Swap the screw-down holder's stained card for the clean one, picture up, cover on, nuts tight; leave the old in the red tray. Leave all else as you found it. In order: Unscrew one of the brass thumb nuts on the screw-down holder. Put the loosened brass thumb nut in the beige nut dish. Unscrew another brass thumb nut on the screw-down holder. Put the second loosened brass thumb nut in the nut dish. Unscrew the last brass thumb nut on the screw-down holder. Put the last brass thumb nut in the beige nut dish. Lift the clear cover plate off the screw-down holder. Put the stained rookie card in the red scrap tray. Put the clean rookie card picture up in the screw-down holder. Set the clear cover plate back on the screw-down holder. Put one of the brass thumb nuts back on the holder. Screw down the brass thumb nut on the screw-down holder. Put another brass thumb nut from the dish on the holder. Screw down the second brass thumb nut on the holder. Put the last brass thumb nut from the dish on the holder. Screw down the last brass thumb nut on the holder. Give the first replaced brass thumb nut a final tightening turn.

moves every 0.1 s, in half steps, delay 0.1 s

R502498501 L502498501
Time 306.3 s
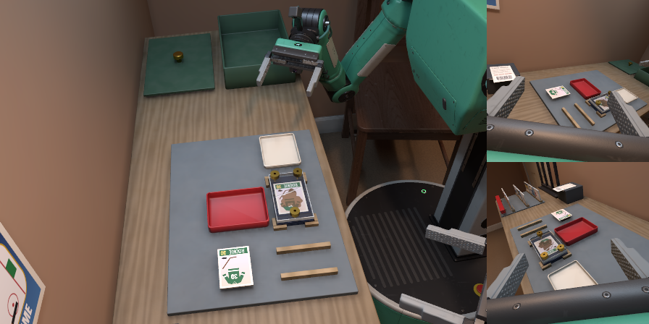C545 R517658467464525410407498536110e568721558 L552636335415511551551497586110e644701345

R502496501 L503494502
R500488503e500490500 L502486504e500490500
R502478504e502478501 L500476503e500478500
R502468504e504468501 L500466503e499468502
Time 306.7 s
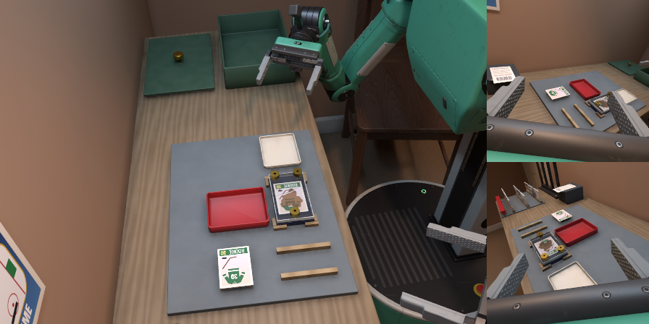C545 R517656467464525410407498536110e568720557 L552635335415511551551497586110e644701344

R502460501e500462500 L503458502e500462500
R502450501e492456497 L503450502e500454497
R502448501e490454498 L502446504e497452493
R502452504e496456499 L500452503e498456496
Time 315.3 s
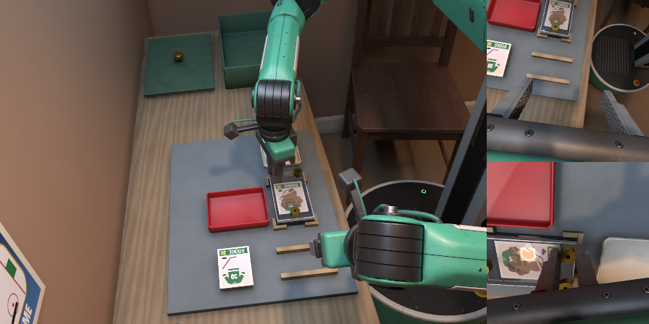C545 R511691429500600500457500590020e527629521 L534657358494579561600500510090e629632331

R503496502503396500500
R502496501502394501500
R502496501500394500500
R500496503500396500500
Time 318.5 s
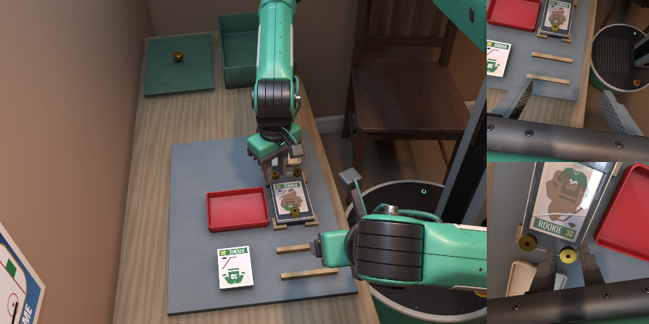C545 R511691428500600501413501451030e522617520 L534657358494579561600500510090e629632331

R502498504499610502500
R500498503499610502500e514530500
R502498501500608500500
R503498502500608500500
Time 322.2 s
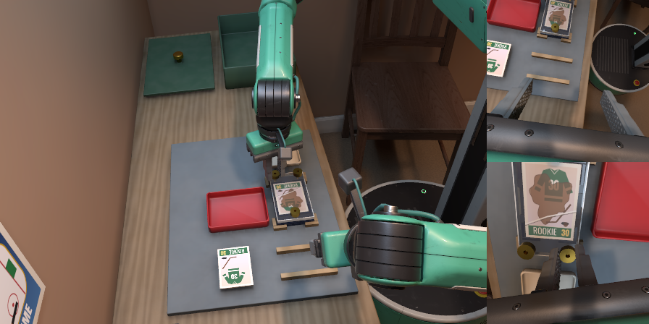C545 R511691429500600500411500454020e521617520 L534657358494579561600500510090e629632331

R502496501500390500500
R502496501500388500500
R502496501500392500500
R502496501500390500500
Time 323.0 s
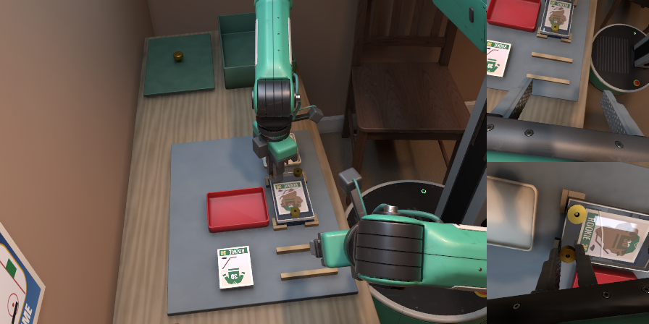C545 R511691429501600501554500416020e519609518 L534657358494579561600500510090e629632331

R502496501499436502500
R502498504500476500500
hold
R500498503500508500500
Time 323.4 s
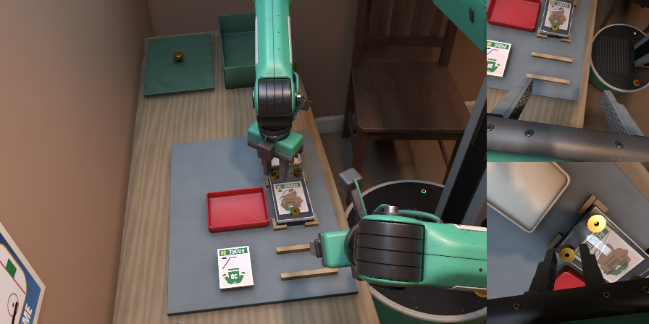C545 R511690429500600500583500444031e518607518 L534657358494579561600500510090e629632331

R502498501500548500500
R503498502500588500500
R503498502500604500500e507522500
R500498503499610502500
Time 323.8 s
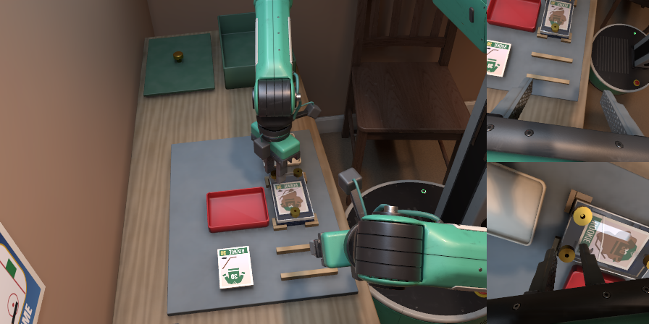C545 R511690429500600500549500413031e518608518 L534657358494579561600500510090e629632331

R500500503499610502500
R500500503500610500500
R500498503498610499500
R503498502499608502500
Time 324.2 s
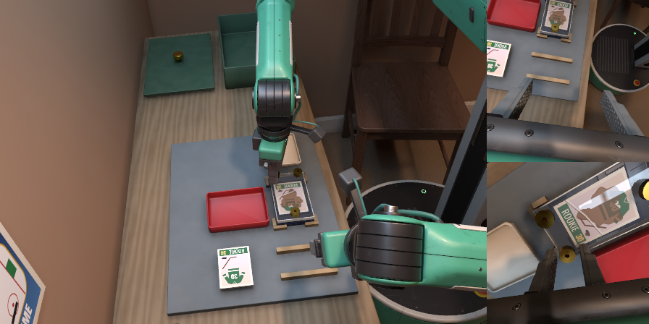C545 R511691429500600500469501405031e520612519 L534657358494579561600500510090e629632331

R503498502500610500500
R502498501498610499500
R500498503499610502500e510526502
R500498503499608502500
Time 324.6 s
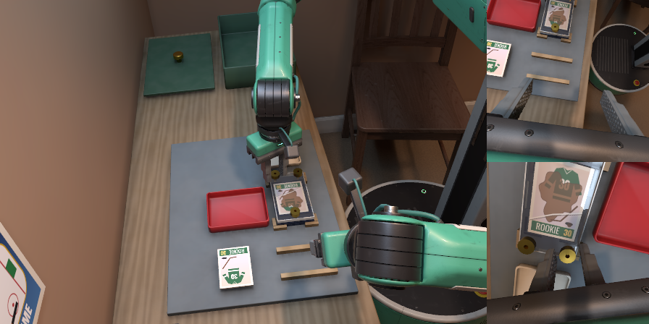C545 R511691429501600500413501451031e521616520 L534657358494579561600500510090e629632331

R503498502500608500500
R503498502500608500500
R502498501500610500500
R500500503499610502500
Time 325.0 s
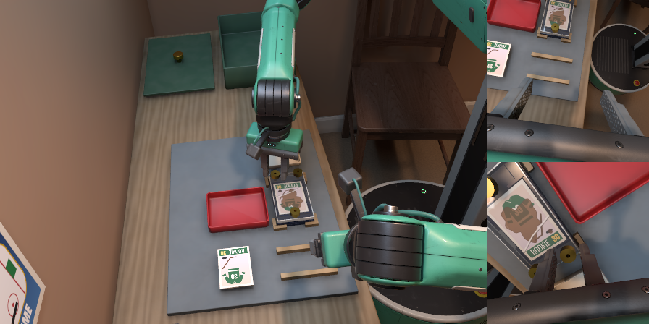C545 R511690429500600500409500541031e523622520 L534657358494579561600500510090e629632331

R500498503499608502500e518532498
R503498502500610500500
R503498502500610500500
R502498501499608502500
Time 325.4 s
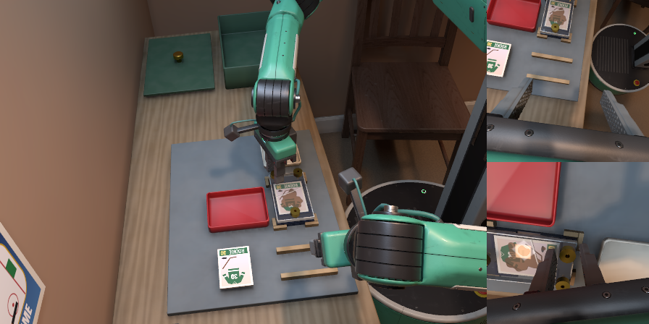C545 R511690429500600500469500595031e527628521 L534657358494579561600500510090e629632331

R500500503499610502500
R502500504500608500500
R502498504500610500500
R502498501500602500500
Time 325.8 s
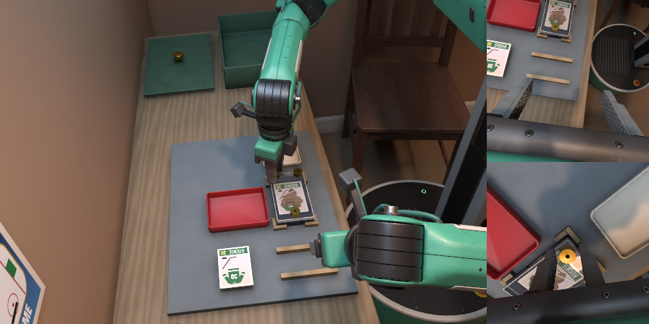C545 R511691429500600500540500591031e531634520 L534657358494579561600500510090e629632331

R502498501500562500500
hold
hold
R502498501500500500470
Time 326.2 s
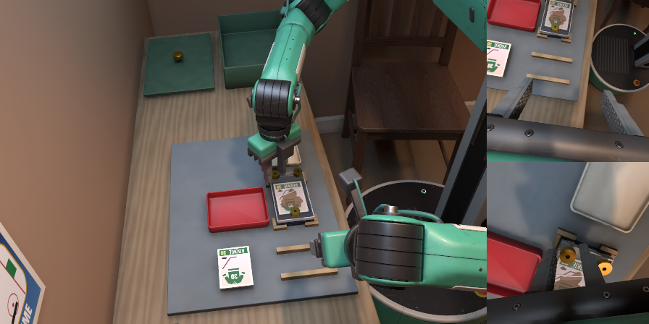C545 R511690429500600500579500561031e534638519 L534657358494579561600500510090e629632331

hold
hold
hold
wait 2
R503498502499454502500
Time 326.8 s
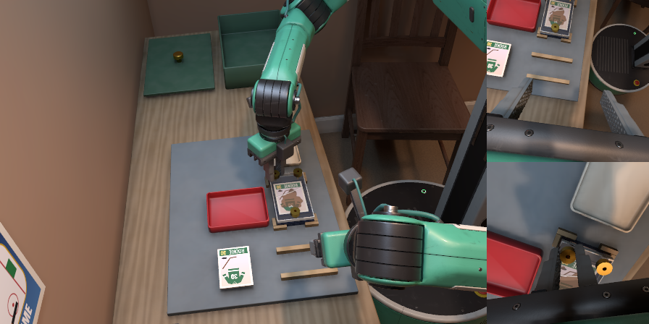C545 R511690429500600500579500561020e534638519 L534657358494579561600500510090e629632331

R502498501500406500500e483478503
R502498501500392500500
R503498502500392500500
R503498502500392500500
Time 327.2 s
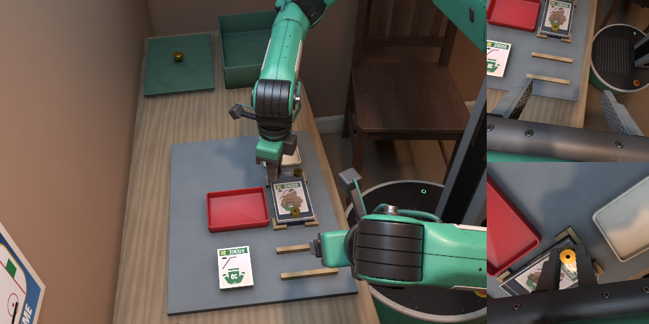C545 R511691429500600500525500597020e531634520 L534657358494579561600500510090e629632331

R503496502500390500500
R503496502500390500500
R503496502500388500500
R503496502500390500500
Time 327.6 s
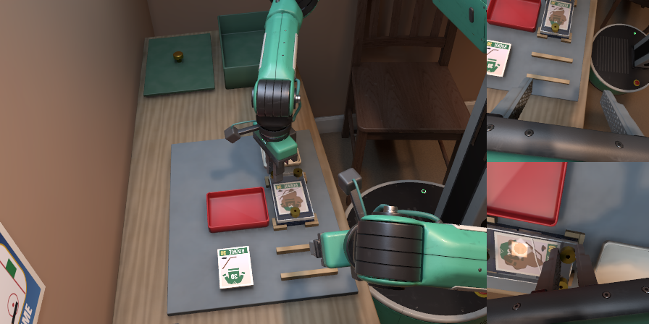C545 R511691428500600500445500584020e526627521 L534657358494579561600500510090e629632331

R503496502500390500500
R502496504500390500500
R500496503502390501500e493480493
R502496501502392501500
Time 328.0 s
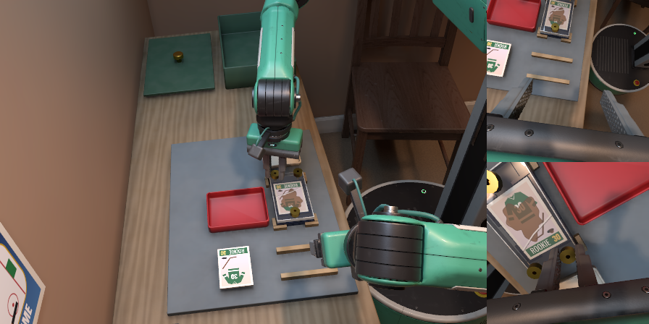C545 R511691429500600500401500515020e523621521 L534657358494579561600500510090e629632331

R502496501500392500500
R502496501500388500500
R500496503500390500500
R500496503502390501500
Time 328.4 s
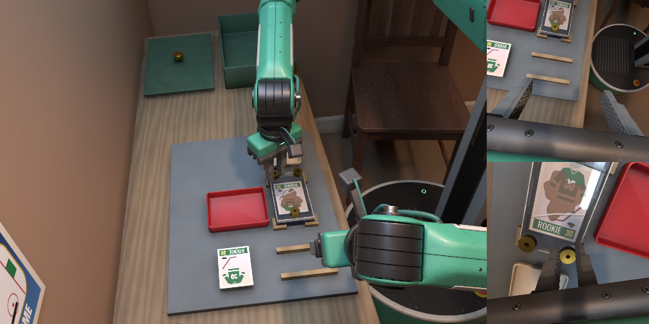C545 R511691429500600500423500436020e521616520 L534657358494579561600500510090e629632331

R502496501502392501500
R502496501500390500500
R502496501500390500500
R502496501500392500500
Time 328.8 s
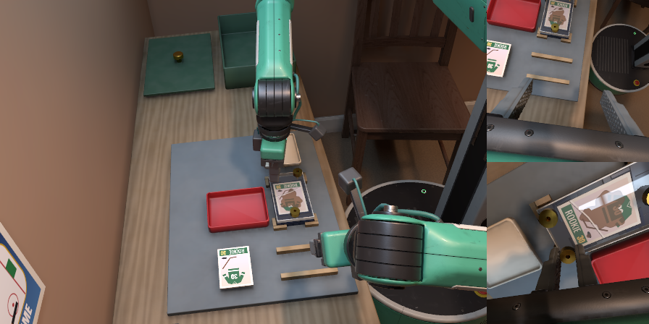C545 R511691429500600500495500400020e520611519 L534657358494579561600500510090e629632331

R502496501500390500500
R502496501500388500500
R502496501500398500511e499494494
R503496500500436500500
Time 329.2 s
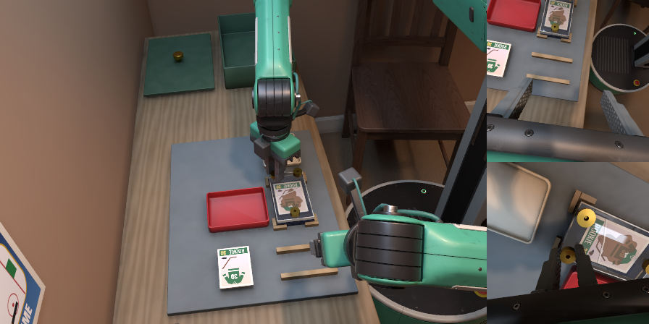C545 R511690429500600500570500429020e518607518 L534657358494579561600500510090e629632331

R503498500499478502500
hold
R501500506500508500500
R500498503500548500500
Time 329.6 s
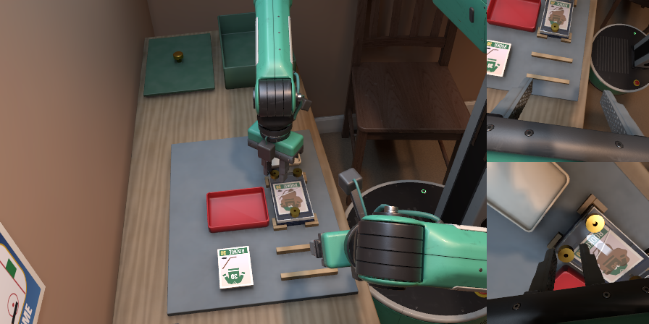C545 R511690428500600500582500443031e518607518 L534657358494579561600500510090e629632331

R500498503500588500500
R503498502500606500500
R500498503500610500500
R500498503497608500500
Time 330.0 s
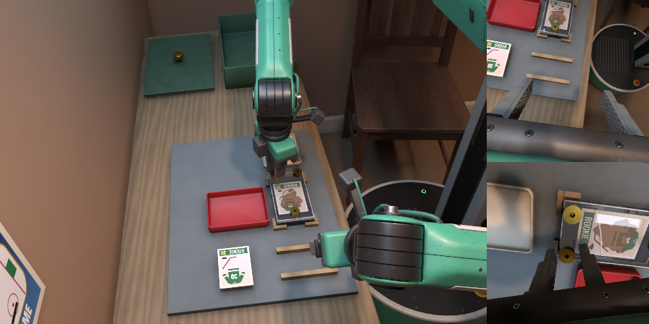C545 R511690428500600501530501405031e519609518 L534657358494579561600500510090e629632331

R502498504497608500500
R503498502500610500500
R502498501500610500500
R502498501500610500500e510526500
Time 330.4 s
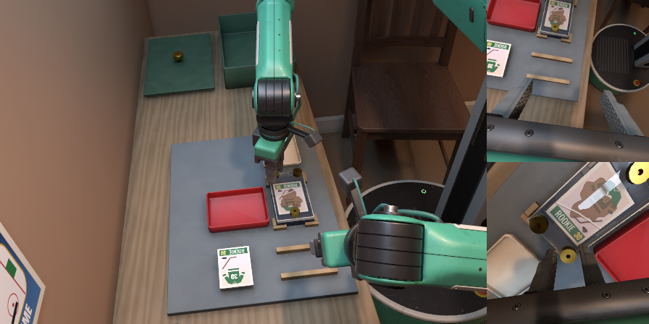C545 R511690429500600500450501413031e520612519 L534657358494579561600500510090e629632331

R500498503500610500500
R500498503499610502500
R503498502499608502500
R503500502499610502500
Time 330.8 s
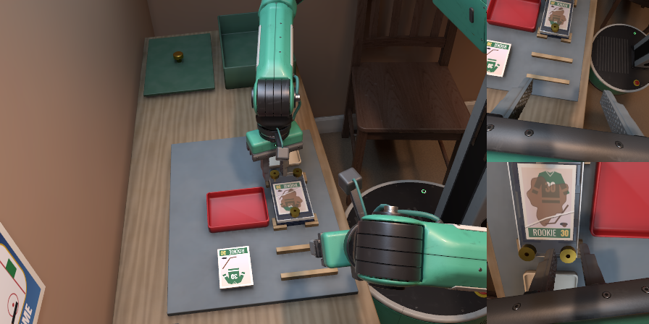C545 R511690429500600500402500480031e522617520 L534657358494579561600500510090e629632331

R502500501500610500500
R500498503500610500500
R500498503499610502500e516530499
R503498502499610502500
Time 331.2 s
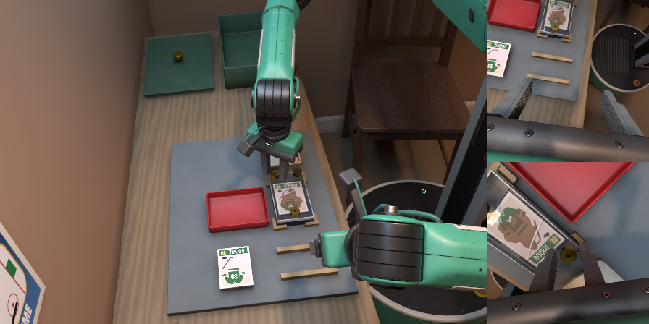C545 R511690429500600500413500550031e524622520 L534657358494579561600500510090e629632331

R503498502500610500500
R502498501500608500500
R500500503499610502500
R502500504499610502500
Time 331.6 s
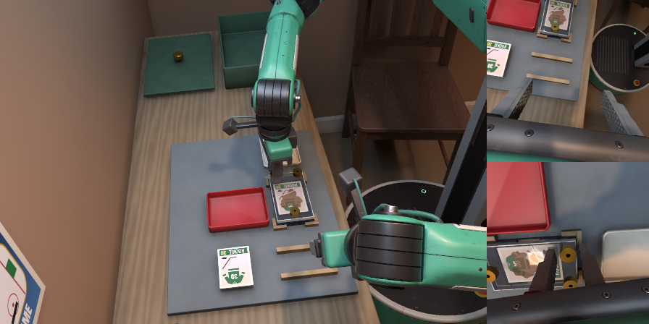C545 R511690428500600500490500599031e527629520 L534657358494579561600500510090e629632331

R502498504500600500500
R503498502500564500500
hold
hold
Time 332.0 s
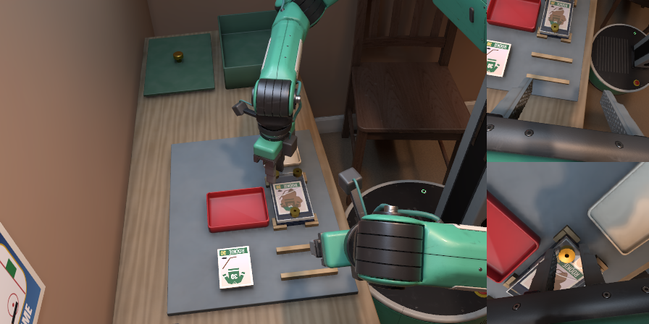C545 R511690429500600500547500588031e531634520 L534657358494579561600500510090e629632331

R500498503500500500470
hold
hold
hold
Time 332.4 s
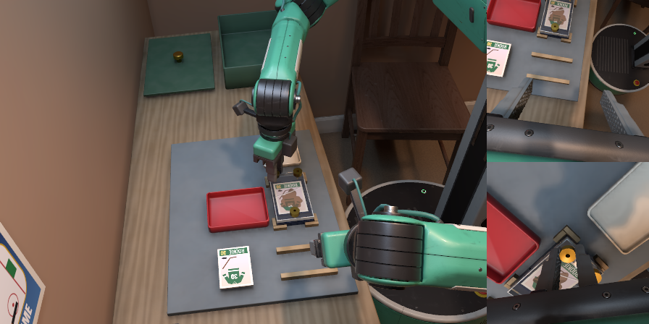C545 R511690429500600500547500588020e531634520 L534657358494579561600500510090e629632331

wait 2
R502498501500452500500e495492497
R502498501500406500500
R502498501500392500500
R502498501500392500500
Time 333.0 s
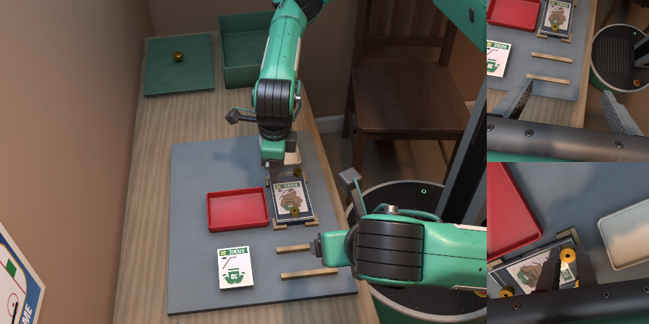C545 R511690429500600500514500599020e529632520 L534657358494579561600500510090e629632331

R502498501500392500500
R502496501500390500500
R502496501500390500500
R502496501500390500500
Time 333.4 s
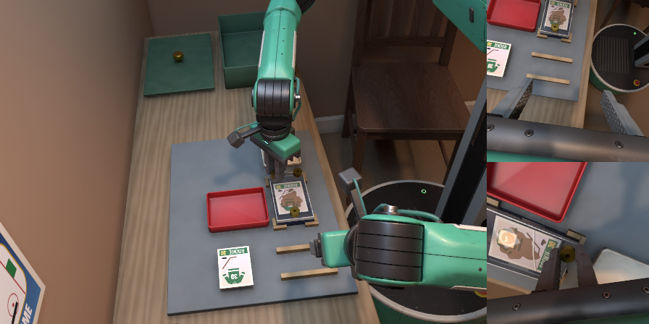C545 R511690429500600500437500577020e525625521 L534657358494579561600500510090e629632331

R502496501500390500500
R502496501500390500500
R503496500500392500500
R503496500500392500500
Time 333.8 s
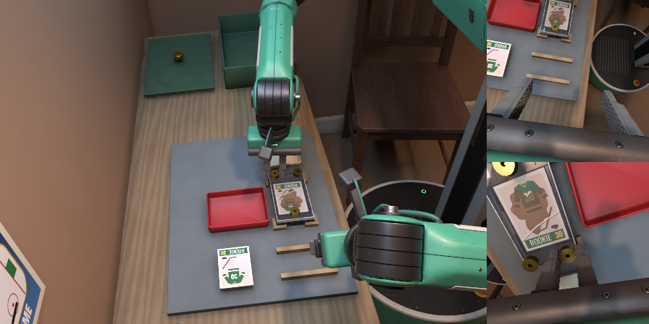C545 R511690429500600500400500494020e522619520 L534657358494579561600500510090e629632331

R503496500500390500500e496484492
R503496500500390500500
R503496500500390500500
R503496500500390500500
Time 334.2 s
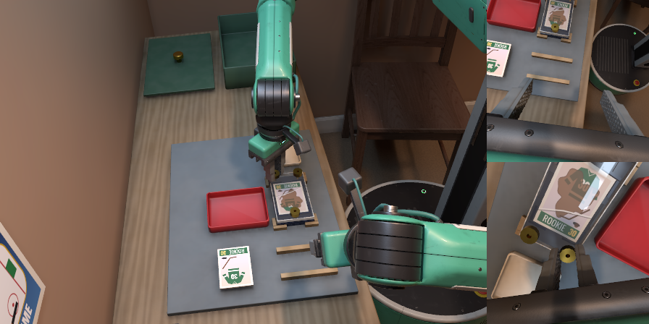C545 R511690429500600500437501422020e520614519 L534657358494579561600500510090e629632331

R503496500500390500500
R503498500500390500500
R503498500500390500500
R503496502500390500500
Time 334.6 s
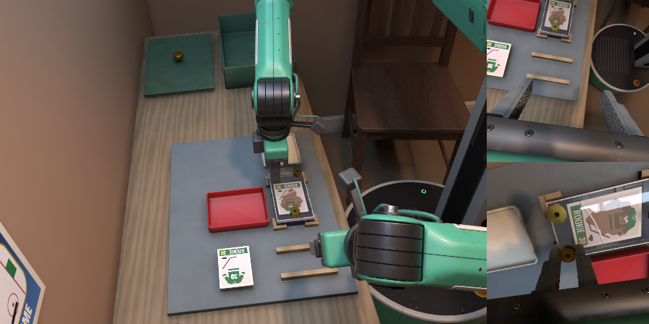C545 R511690429500600500516500401020e519610518 L534657358494579561600500510090e629632331

R503496502500392500500
R502498501500398500500
R502498501500436500500
hold
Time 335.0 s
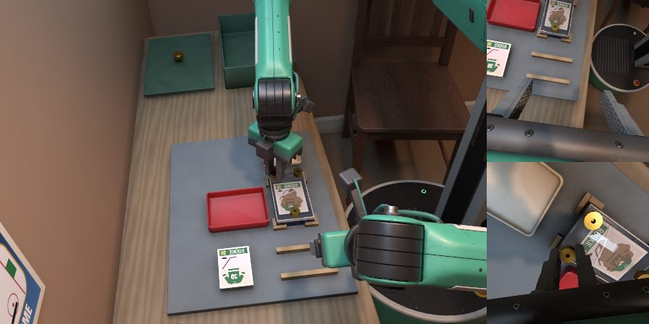C545 R511690429500600501580500440020e518606517 L534657358494579561600500510090e629632331

hold
hold
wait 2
R502492501
R502488501
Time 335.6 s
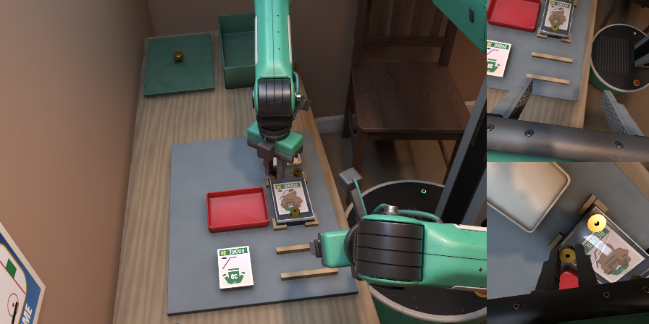C545 R511690429500600501582500443020e518606517 L534657358494579561600500510090e629632331

hold
hold
hold
hold
R502496501500506500500
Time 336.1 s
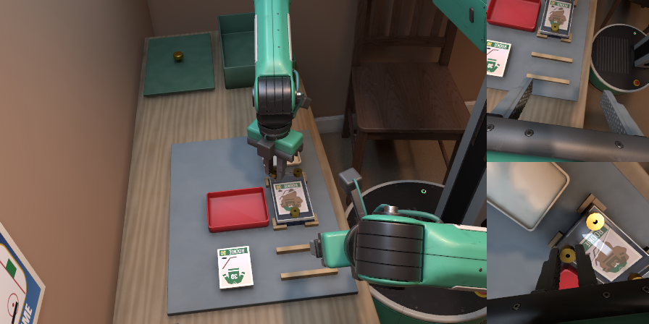C545 R511689428500600500582500443020e518605517 L534657358494579561600500510090e629632331

R503488500500528500500
R503480502500552500500
R501476508499578502500
R500478514499598502500e499508519
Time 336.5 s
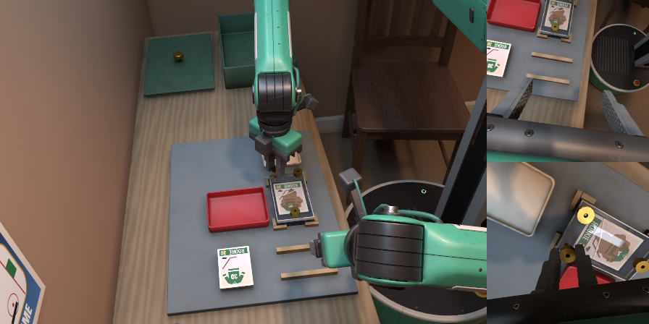C545 R511686428500600501563500422020e518605518 L534657358494579561600500510090e629632331

R498486523498604499500
R499496529498606499500
R500498532500604500500
R499500533500606500500
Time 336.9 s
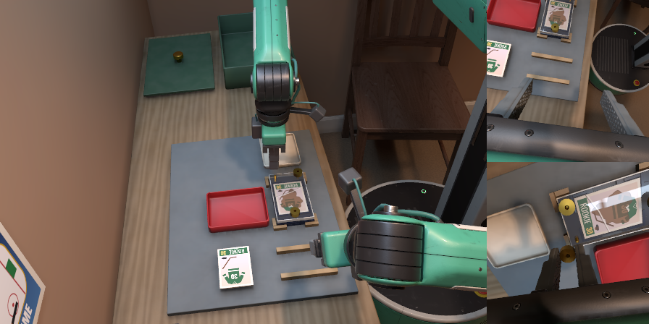C545 R510684433500600500489500401020e517607523 L534657358494579561600500510090e629632331

R497500532500606500500
R499498533500606500500
R500498532499604502500
R500500532499606502500
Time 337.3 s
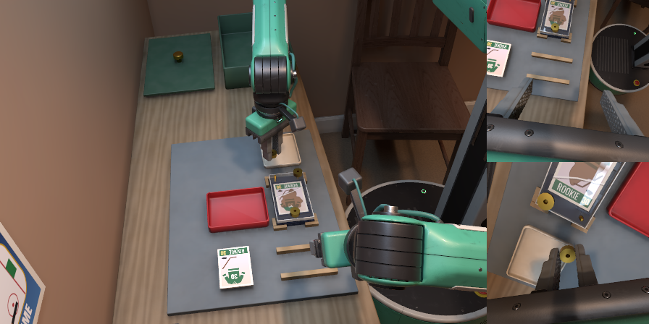C545 R509684440500600500420500439020e517610530 L534657358494579561600500510090e629632331

R499500533500606500500e510530531
R499498533498606499500
R497498532500606500500
R497500532500608500500
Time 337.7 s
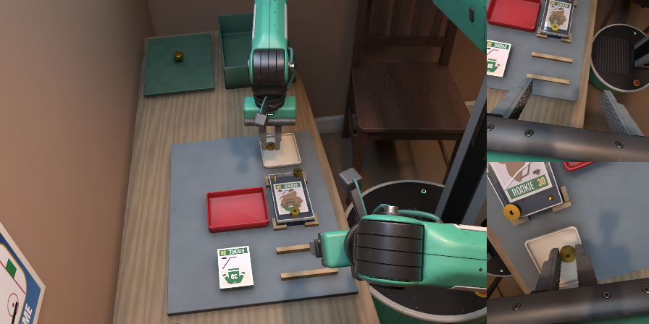C545 R509684447501600500401501516020e519616538 L534657358494579561600500510090e629632331

R500502532499604502500
R498504530499604502500
R500512524500604500500
R499520516500594500500
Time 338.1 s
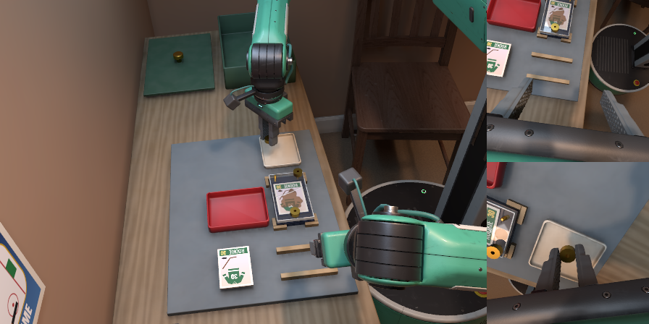C545 R508685452500600499435500576020e522622545 L534657358494579561600500510090e629632331

R501522508500574500500
R502520504500550500500
R502510501500526500500
hold
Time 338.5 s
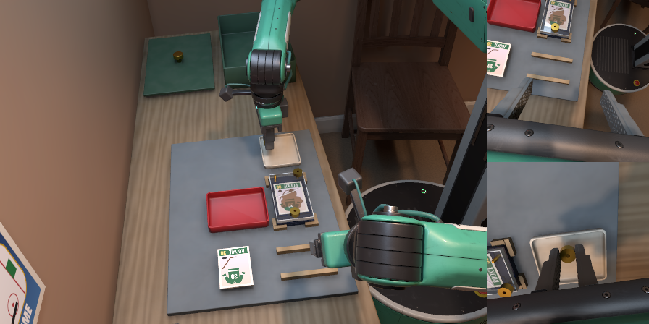C545 R508690454500600500489500599020e525628546 L534657358494579561600500510090e629632331

hold
hold
R503508502
R505518503
R502522504
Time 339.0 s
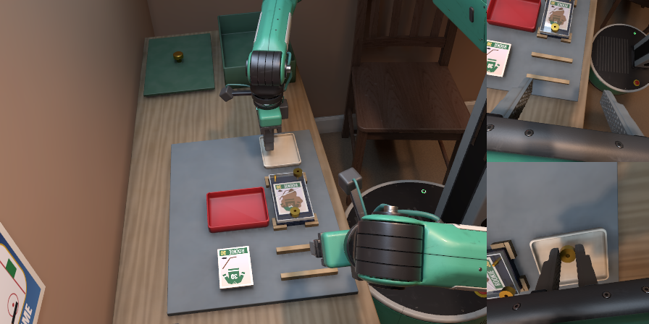C545 R508691454500600500490500600020e526629546 L534657358494579561600500510090e629632331

R500518503
R503512502499502502500
R503506502
R500504503500500500500
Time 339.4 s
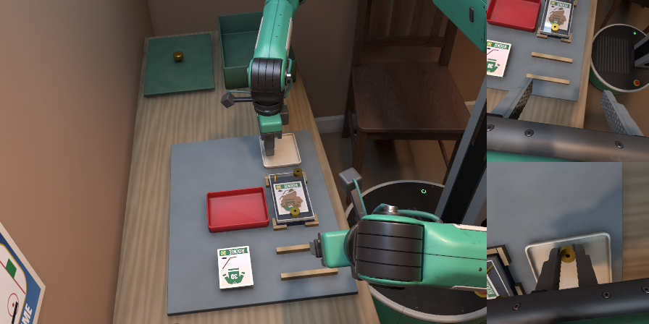C545 R508695454500600500491500600020e527631546 L534657358494579561600500510090e629632331

R500502503500500500512
R502500501500500500500
hold
hold
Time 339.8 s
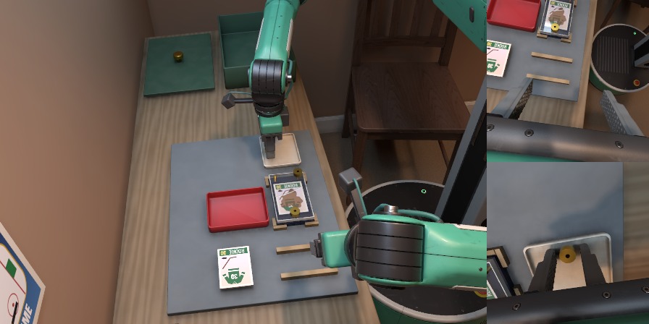C545 R508696455500600500491500600032e527631546 L534657358494579561600500510090e629632331

hold
hold
R500476503500502500500
R503454500500510500504
R510446490500534500500
